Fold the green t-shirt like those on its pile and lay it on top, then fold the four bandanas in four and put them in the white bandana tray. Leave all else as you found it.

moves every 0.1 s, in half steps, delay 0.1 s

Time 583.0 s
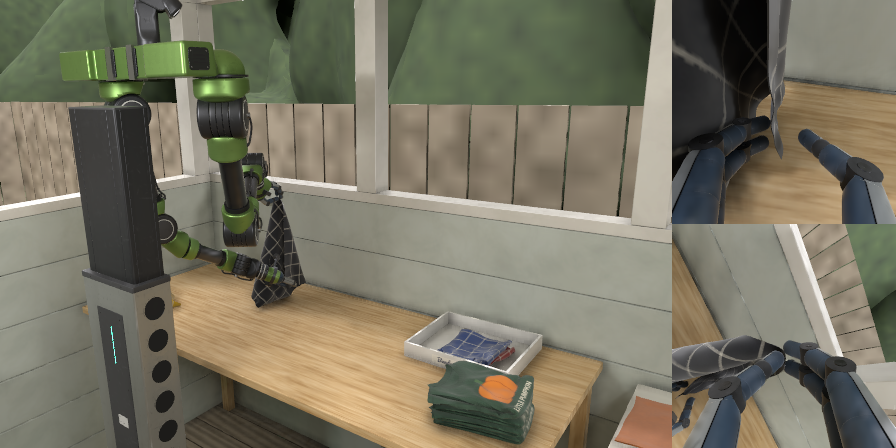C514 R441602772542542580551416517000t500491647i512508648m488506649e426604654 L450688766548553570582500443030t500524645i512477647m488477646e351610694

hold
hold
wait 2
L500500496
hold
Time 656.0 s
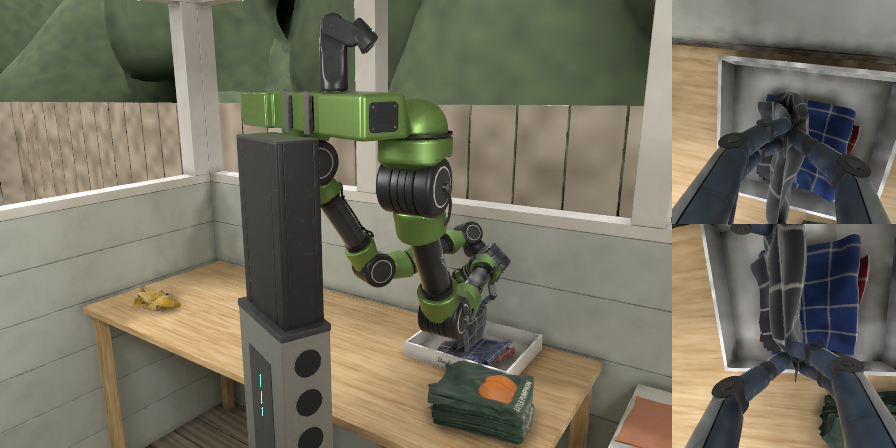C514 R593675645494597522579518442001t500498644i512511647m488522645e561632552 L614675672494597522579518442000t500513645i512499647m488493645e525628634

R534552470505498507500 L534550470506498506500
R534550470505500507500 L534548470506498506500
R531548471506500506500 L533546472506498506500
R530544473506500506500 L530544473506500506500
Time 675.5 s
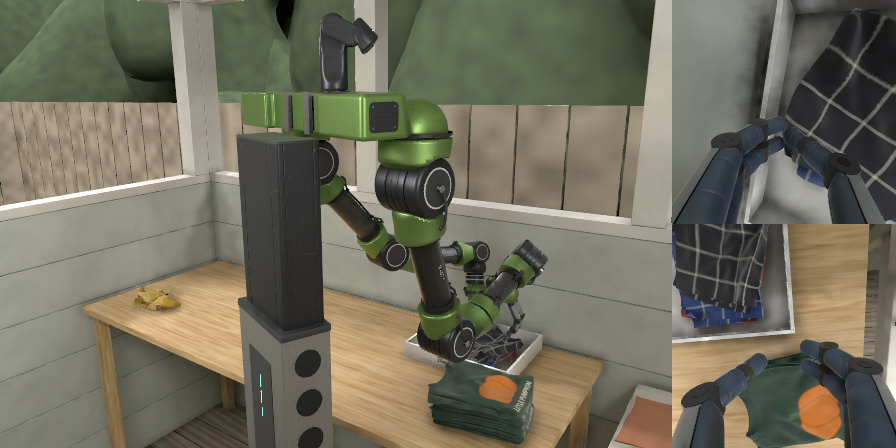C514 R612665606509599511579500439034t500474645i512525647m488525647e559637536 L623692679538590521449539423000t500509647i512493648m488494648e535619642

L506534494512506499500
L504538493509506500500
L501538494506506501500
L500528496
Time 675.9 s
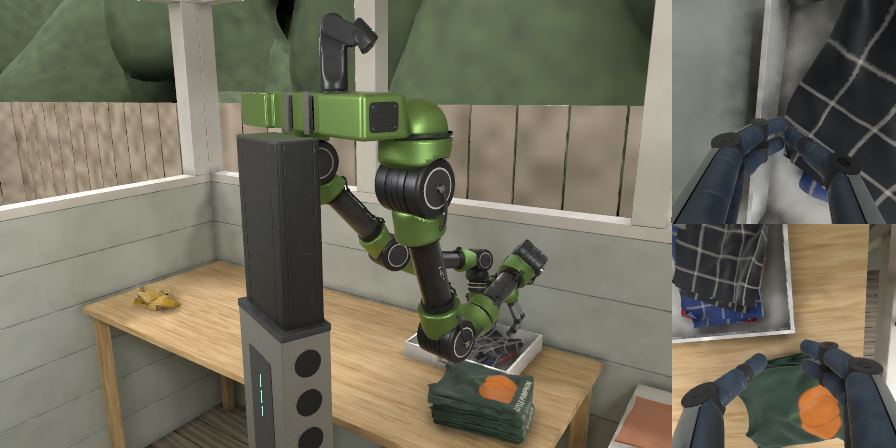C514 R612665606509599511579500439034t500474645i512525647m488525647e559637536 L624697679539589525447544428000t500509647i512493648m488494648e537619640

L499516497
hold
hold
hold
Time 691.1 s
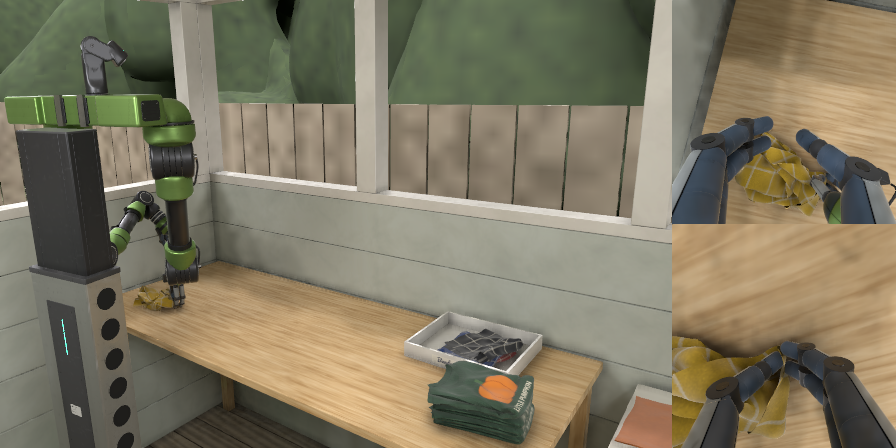C514 R338707765498600502561503421000t500492646i512504648m488505648e375638669 L330661805519591536585503447024t500521645i512480646m488480646e289640715

Rt500505499i500497499m500497499
Rt500507497i500494497m500493497
Rt500510495i500491496m500491496
Rt500512494i500489495m500489495
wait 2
Ri500491496
hold
R501498498 L500498500
R501486498e501486498 L500486500e500484500
R500470500e501468498 L500470500e500468500
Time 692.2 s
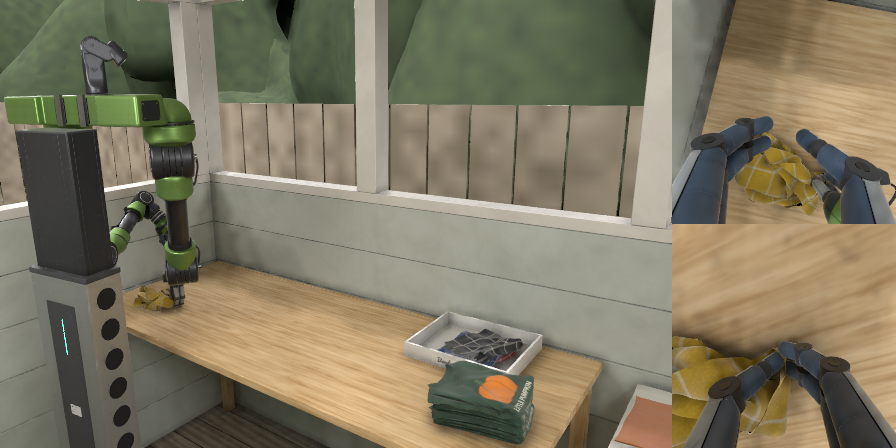C514 R338707765498600502561503421000t500493646i512503647m488504648e375638668 L330661805519591536585503447024t500521645i512480646m488480646e289640715

R500450500e500452500 L500450500e500452500
R498436499e501444498 L498436499e501444503
R498432499e501442498 L498432499e501442503
R498436499e501442498 L498436499e501442503
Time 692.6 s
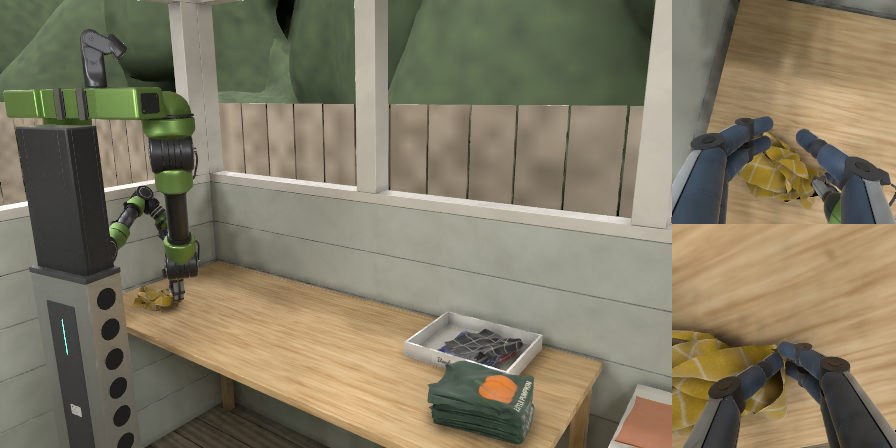C514 R338700765498600502561503421000t500493646i512503647m488504648e375632668 L330655805519591536585503447024t500521645i512480646m488480646e289634715

R500442500e500442500 L500442500e500442500
R500444500e500442500 L500444500e500442500
R500444500e500442500 L500444500e500442500
R500446500e500442500 L500446500e500442500
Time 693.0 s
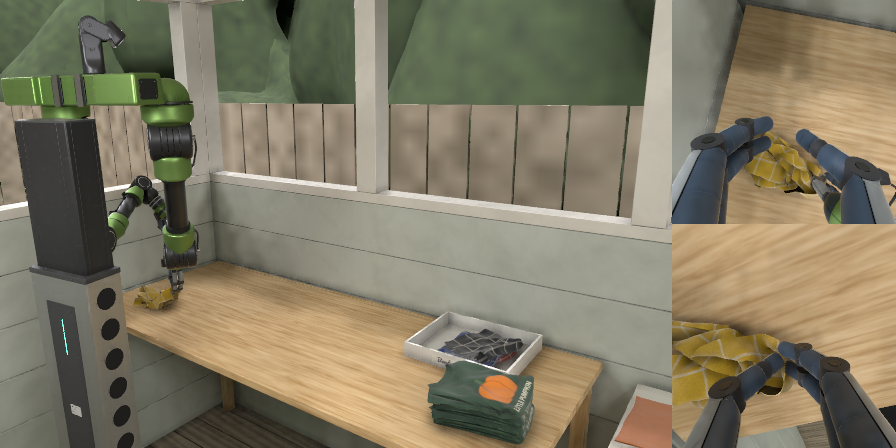C514 R338690765498600502561503421000t500493646i512503647m488504648e375623668 L330645805519591536585503447024t500521645i512480646m488480646e289625716

R500446500e500442500 L500446500e500442500
R500446500e500442500 L500446500e500442500
R500450500e500442500 L498450499e499442497
R498464499e500448500 L498464499e498450495
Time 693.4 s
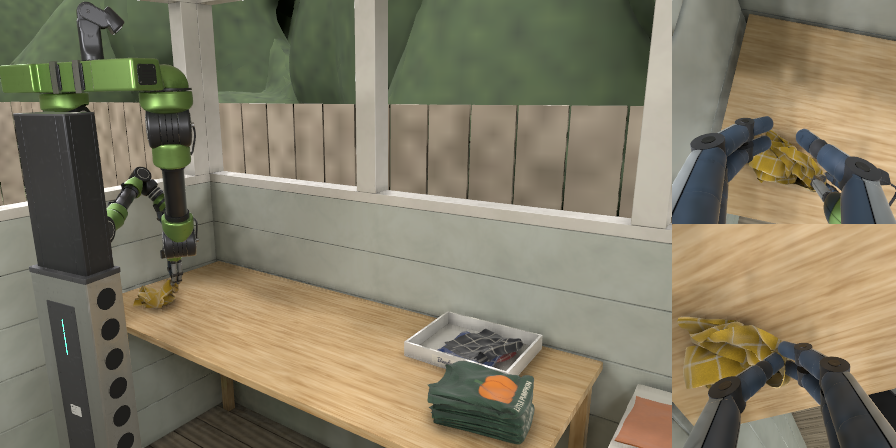C514 R338680765498600502561503421000t500493646i512503647m488504648e375612668 L330635805519591536585503447024t500521645i512480646m488480646e289614716

R498480499 L498480499
hold
hold
hold
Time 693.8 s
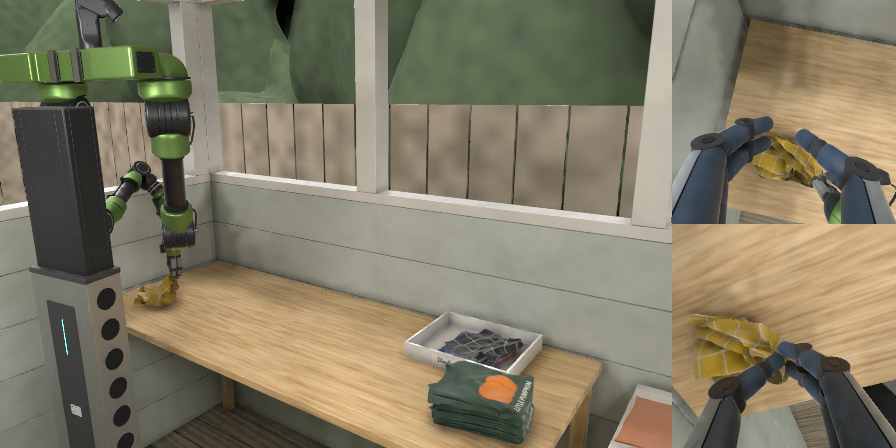C514 R338677765498600502561503421000t500493646i512503647m488504648e375608669 L330631805519591536585503447024t500521645i512480646m488480646e289610715

hold
hold
R504484500505496498500 L498504504501504498500
R510468503509494496500 L494510511503506495500
R515454506513490493500 L491514513504510493500
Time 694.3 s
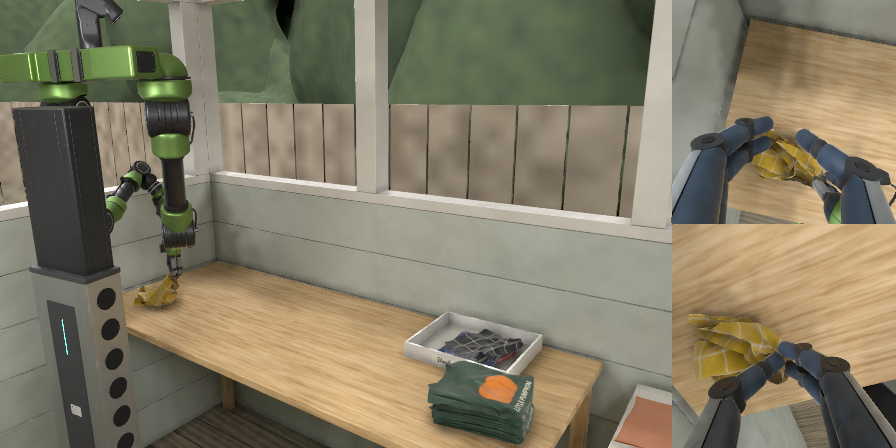C514 R338676765498600503561503421000t500493646i512503647m488504648e375608668 L330631805519591536585503447024t500521645i512480646m488480646e289610715

R517450507515490490500 L489516517505510491500
R519448508516488491500 L489516517505512491500
R520446509516488491500 L491516518505512491500
R523444508516488491500 L491518518505514491500
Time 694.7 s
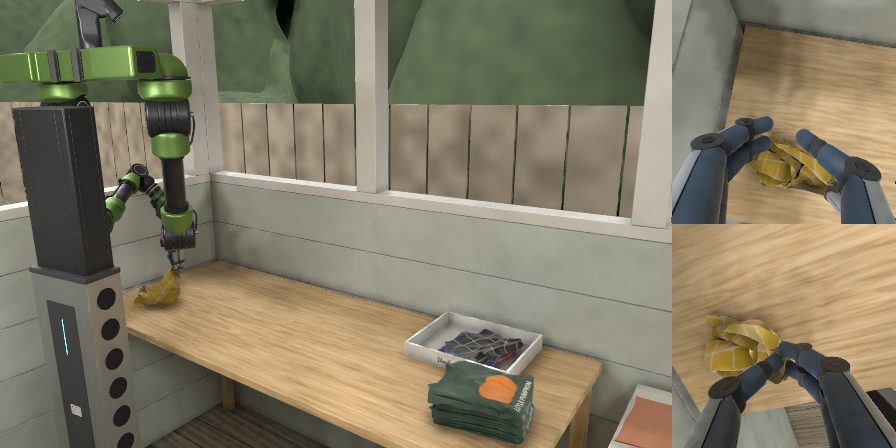C514 R341669766502599510565507425000t500493646i512502647m488504648e376609665 L329633808525590537582501443024t500521645i512480646m488480646e289610716

R525442509517486489500 L491520518505514491500
R527438510520486488500 L491522518507514490500
R528436511522484489500 L491522518507514490500
R533434511523484487500 L491524518508516489500
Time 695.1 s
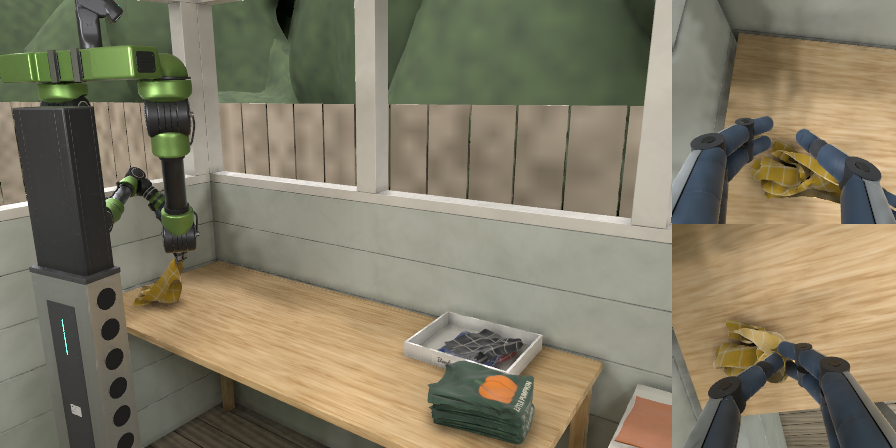C514 R344660768506598520571510430000t500493646i512502647m488504648e377610662 L327636811532587537577499437024t500521645i512480646m488480646e288609718

R537432511521484486500 L491526518507518488500
R539430512520482483500 L491528518507518488500
R544430512517482480500 L492528516507518488500
R547430514518482475500 L493530514507518488500
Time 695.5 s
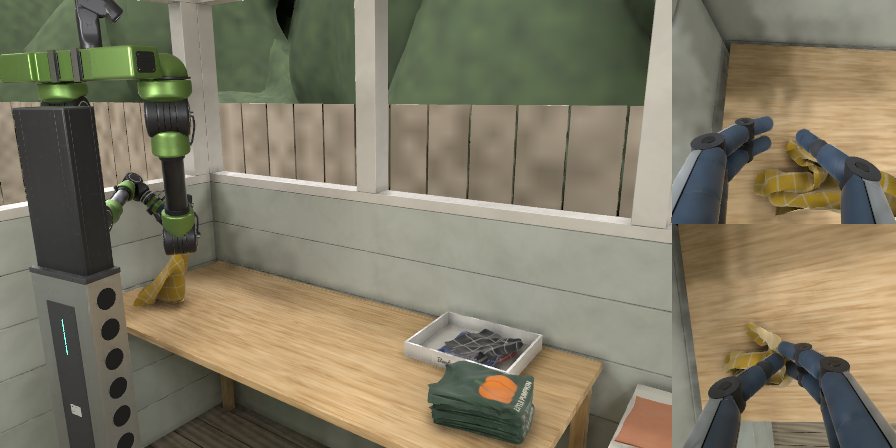C514 R351648770511594533579512439000t500493646i512502647m488504648e379610658 L326640814542583537570497429024t500521645i512480646m488480646e287609721

R550428513517482473500 L494530511507520488500
R554428513515482472500 L494532508507520486500
R559428513515482472500 L495534504507520486500
R561428514517480473500 L496536503507522486500
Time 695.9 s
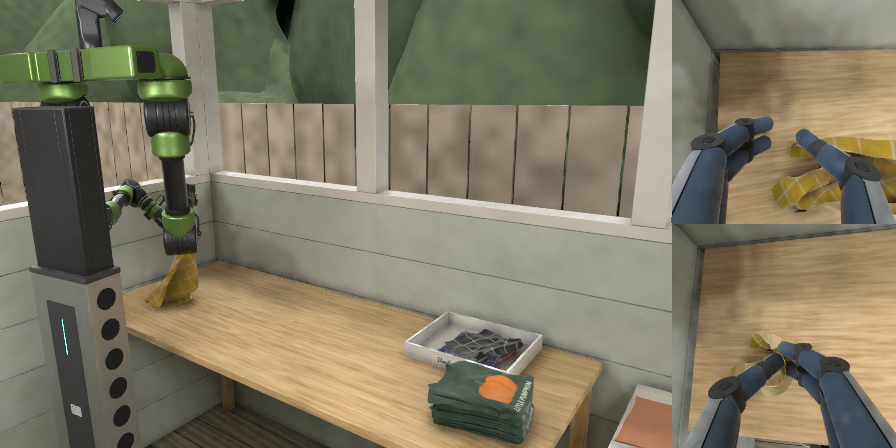C514 R358638772519589542585507447000t500493646i512502647m488504648e379610658 L325644816550579535563495423024t500521645i512480646m488480646e286608724

R563430513517480473500 L497536501507522488500
R565434514517480473500 L497536501507522488500
R567436515515482472500 L498536499504522488500
R567440515515482472500 L500536500504522488500
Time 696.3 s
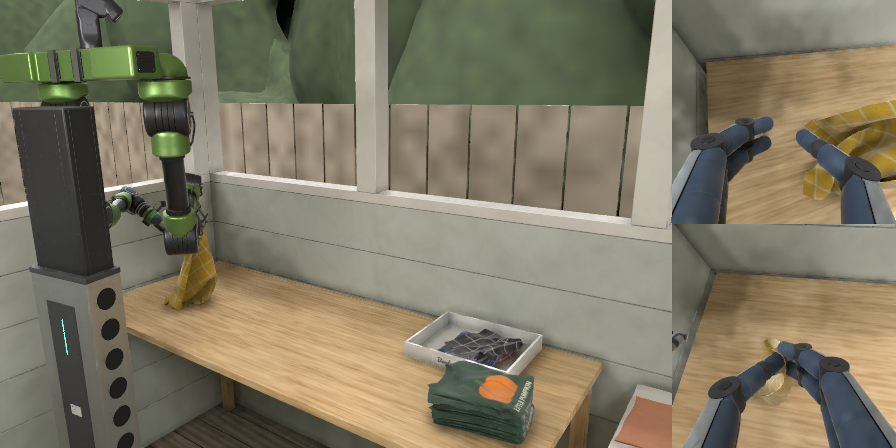C514 R368627775526581552590499457000t500493646i512502647m488504648e380610658 L325649816559574532553494416024t500521645i512480646m488480646e285607727

R567444515512482473500 L501536498504520488500
R564448516508482472500 L502536496504520488500
R564452516506484472500 L502534496504520488500
R564456516503484472500 L504534497504518488500
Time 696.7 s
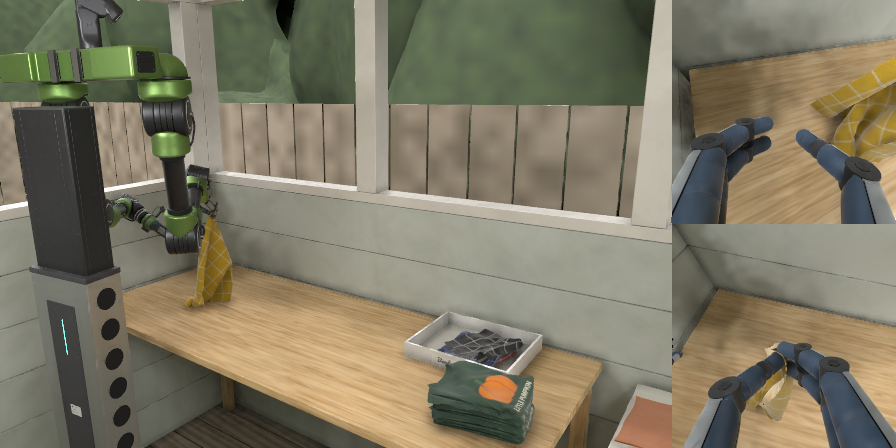C514 R378617778532573560593488466000t500493646i512502647m488504648e381610660 L326655816567569526543492410024t500521645i512480646m488480646e284606732

R564460516505484473500 L505534496503518490500
R562462515504486475500 L505534496503516490500
R561464514503486477500 L506530494504516493500
R558466515502488479500 L506530494504516493500
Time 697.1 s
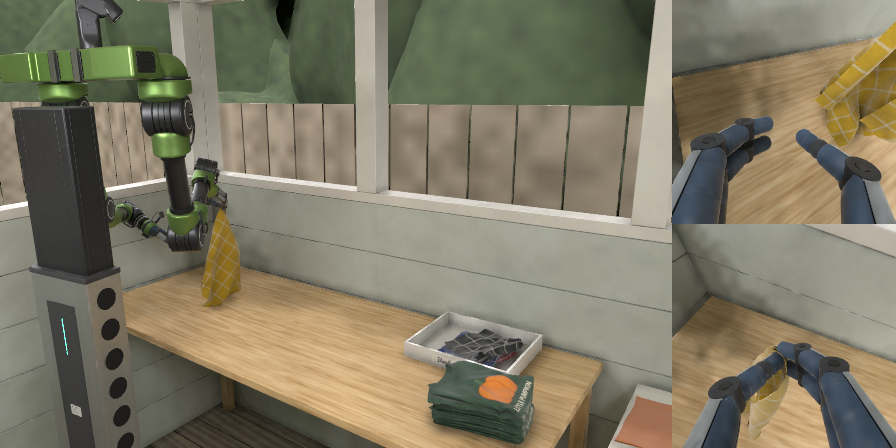C514 R388610780536567565593476473000t500493646i512502647m488504648e383609663 L326660815574564521533492406024t500521645i512480646m488480646e284603737

R558470515502488479500 L506528494504516493500
R554474513502490479500 L507528495502514492500
R554476513501490480500 L507526495502514492500
R552476514503490481500 L508526493502512492500
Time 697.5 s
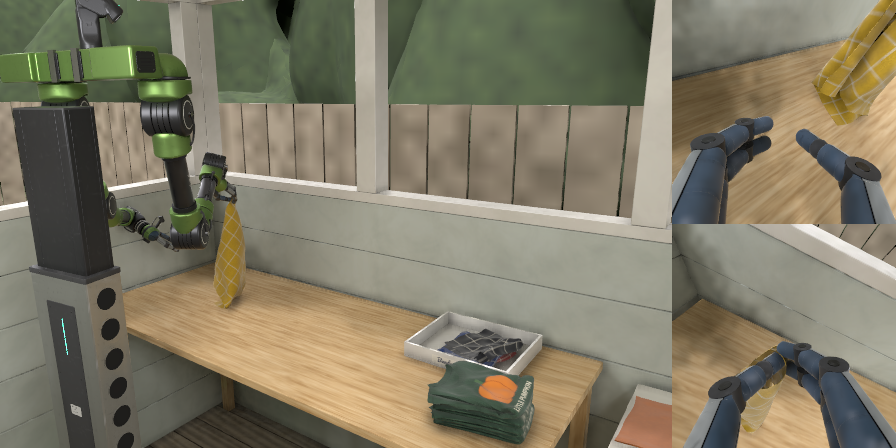C514 R398605783539561569591464480000t500493646i512502647m488504648e385608668 L328664814578560515524492403024t500521645i512480646m488480646e284600744

R548478512502490483500 L506524492504512493500
R534486509502492488500 L506518494
R520492504
L501504498500502500500
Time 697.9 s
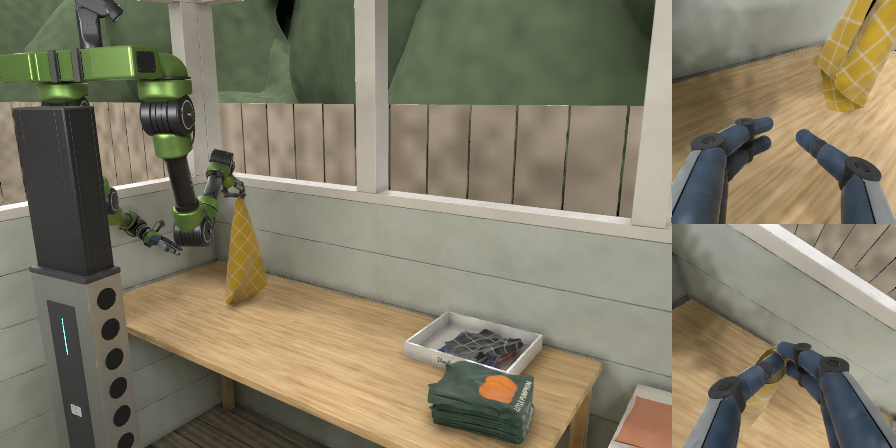C514 R405602785541557572589457483000t500493646i512502647m488504648e386608670 L329667813581557511519493402024t500521645i512480646m488480646e284598747

hold
R498500499
L498502499
hold
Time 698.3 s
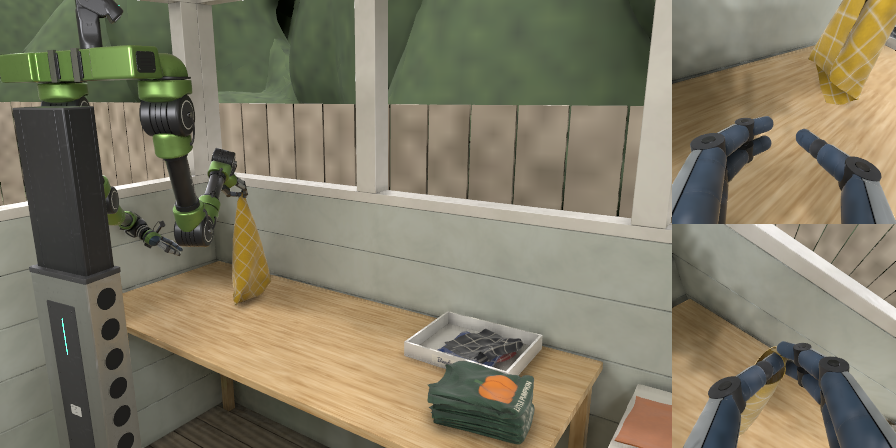C514 R406601785541556572589456484000t500493646i512501647m488504648e387608670 L329668813581557511518493402024t500521645i512480646m488480646e284598748

hold
hold
hold
hold
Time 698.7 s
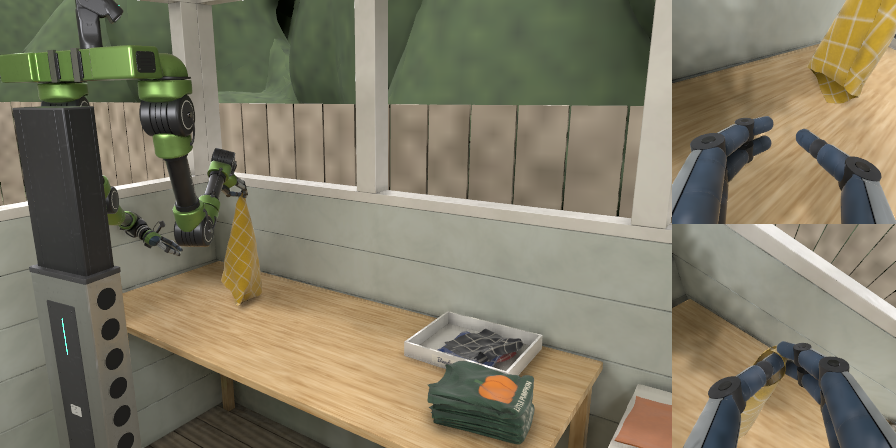C514 R406601785541556572589456484000t500493646i512501647m488504648e387608670 L329668813581557511518493402024t500521645i512480646m488480646e284598748

hold
hold
hold
hold
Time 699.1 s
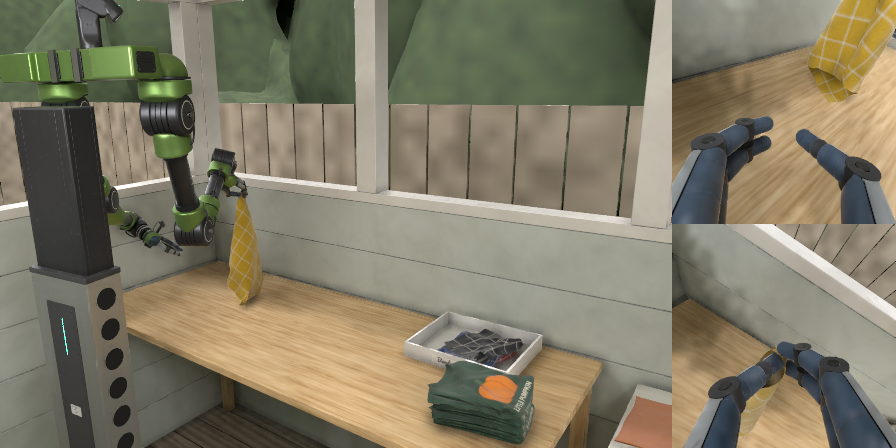C514 R406601785541556572589456484000t500493646i512501647m488504648e387608670 L329668813581557511518493402024t500521645i512480646m488480646e284598748

hold
hold
hold
hold
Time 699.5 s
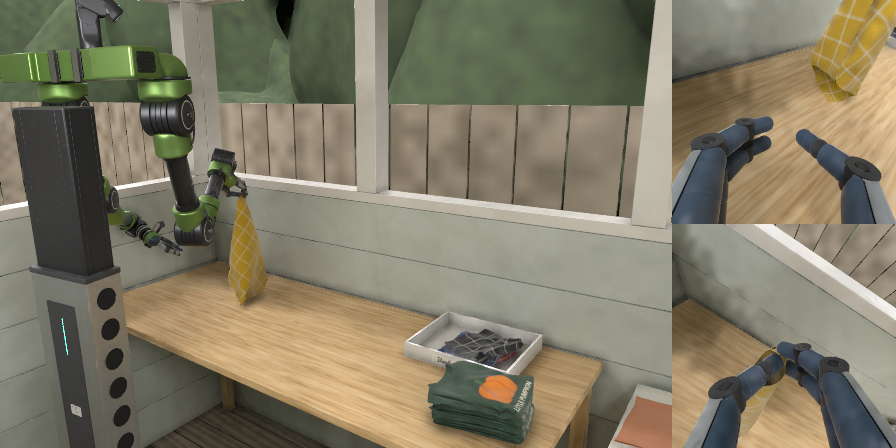C514 R406601785541556572589456484000t500493646i512501647m488504648e387608670 L329668813581557511518493402024t500521645i512480646m488480646e284598748

hold
hold
hold
hold
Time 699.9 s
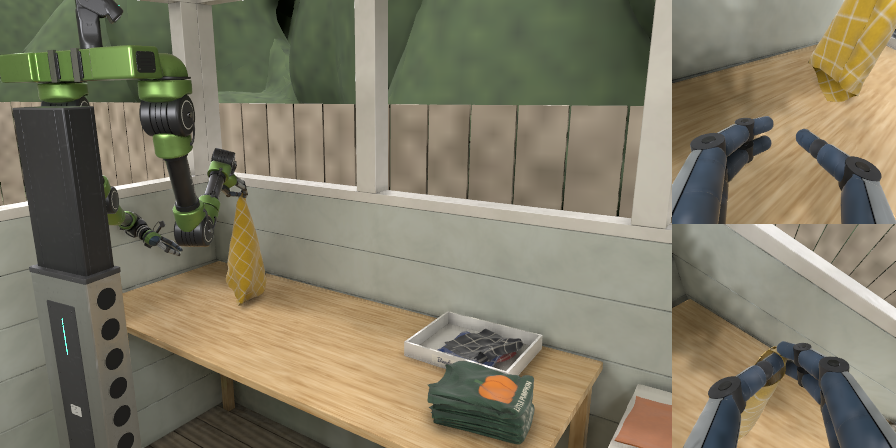C514 R406601785541556572589456484000t500493646i512501647m488504648e387608670 L329668813581557511518493402024t500521645i512480646m488480646e284598748

hold
hold
hold
hold
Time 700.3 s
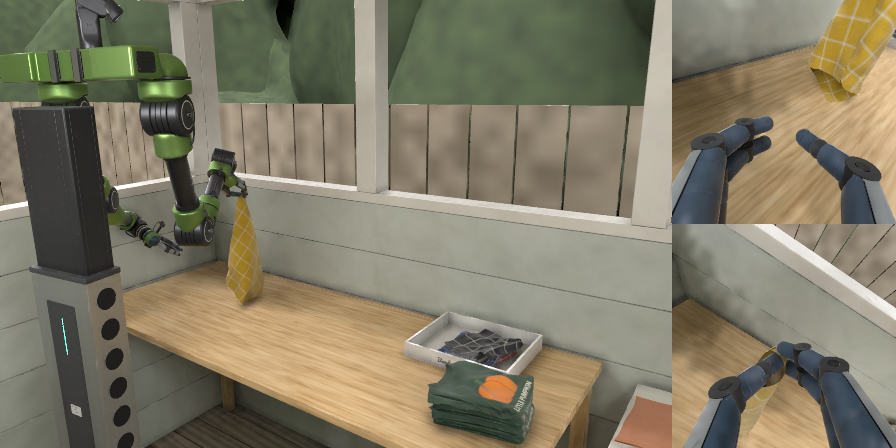C514 R406601785541556572589456484000t500493646i512501647m488504648e387608670 L329668813581557511518493402024t500521645i512480646m488480646e284598748

hold
hold
hold
hold
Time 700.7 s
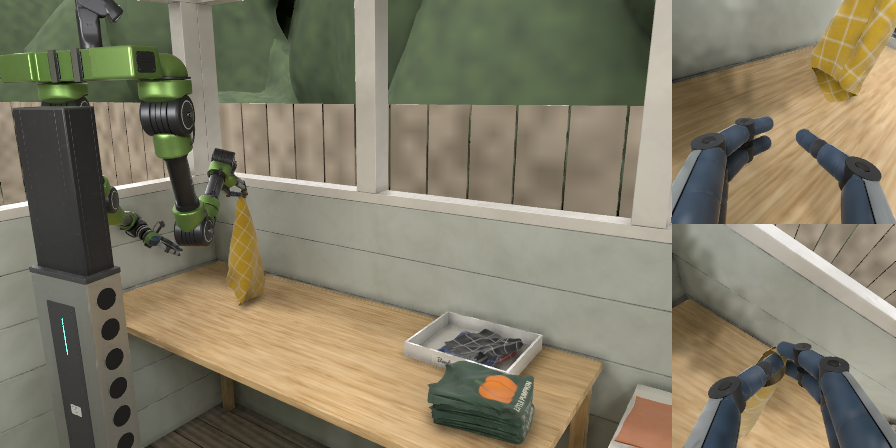C514 R406601785541556572589456484000t500493646i512501647m488504648e387608670 L329668813581557511518493402024t500521645i512480646m488480646e284598748

hold
hold
hold
hold
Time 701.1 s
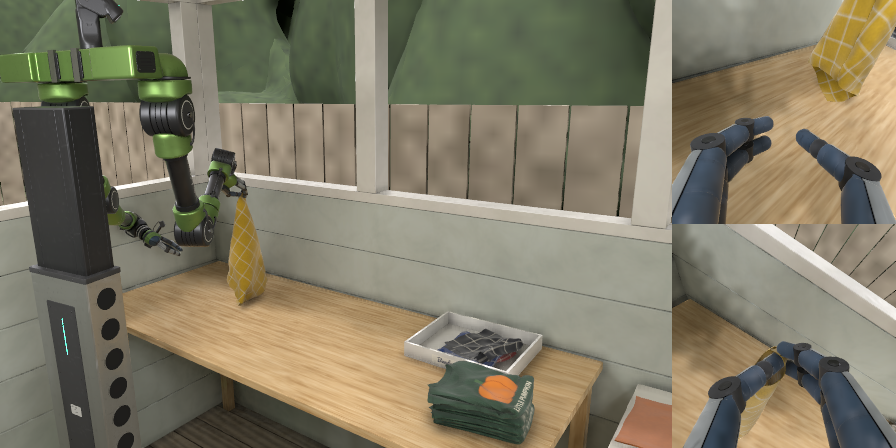C514 R406601785541556572589456484000t500493646i512501647m488504648e387608670 L329668813581557511518493402024t500521645i512480646m488480646e284598748

hold
hold
hold
hold
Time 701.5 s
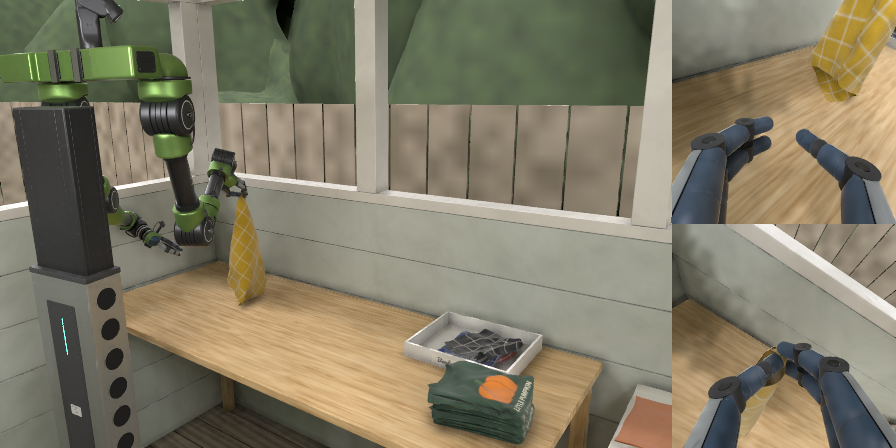C514 R406601785541556572589456484000t500493646i512501647m488504648e387608670 L329668813581557511518493402024t500521645i512480646m488480646e284598748

hold
hold
hold
hold
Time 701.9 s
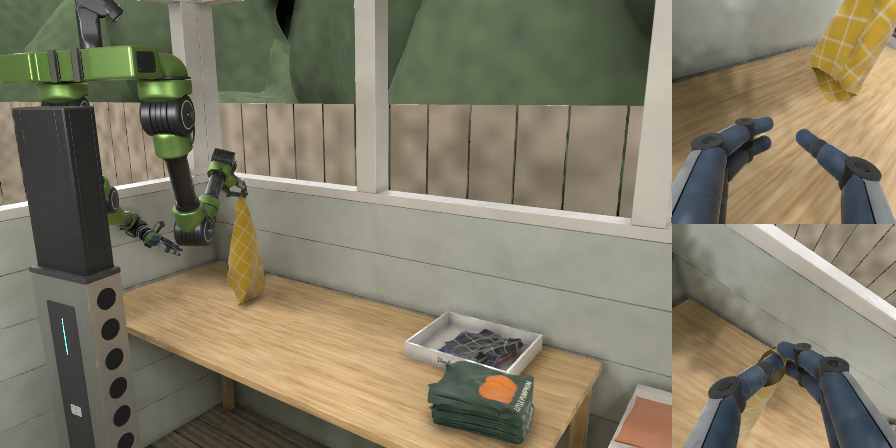C514 R406601785541556572589456484000t500493646i512501647m488504648e387608670 L329668813581557511518493402024t500521645i512480646m488480646e284598748

hold
hold
L512504486500498500500t500505500i500494500m500495500
L526506473503494499500t500506500
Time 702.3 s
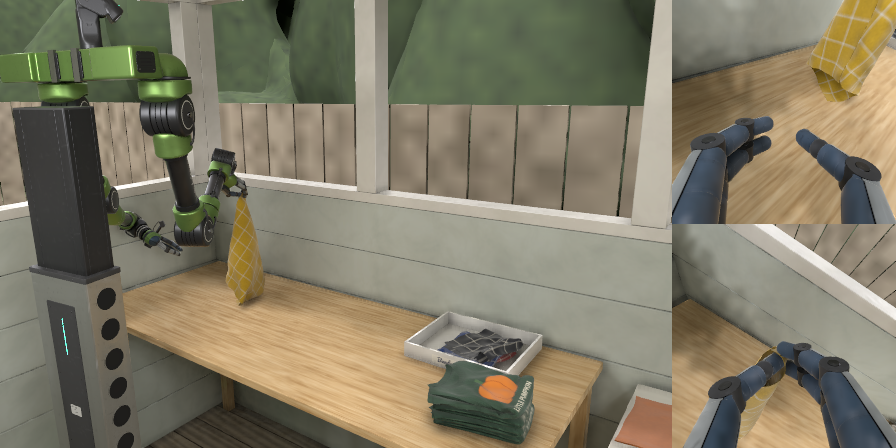C514 R406601785541556572589456484000t500493646i512501647m488504648e387608670 L329668813581557511518493402024t500521645i512480646m488480646e284598748

L539510460503492499500m500495500
L545510454504490497500
L551512450504488497500
L555514448504486497500
